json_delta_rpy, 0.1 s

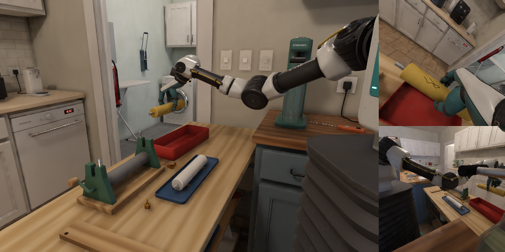R 541 -631 1004, 0 0 -100, 88 -48 0, 36, tips 15 21 124, 23 72 125, 5 72 125, -10 43 56, -22 42 51. Base. Camera 425 431 1243, 2 -96 -29, -100 -2 0

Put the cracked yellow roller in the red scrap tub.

{"arm": {"position": {"x": -4.6, "y": -13.3, "z": -0.1}, "grip": 0.22}}
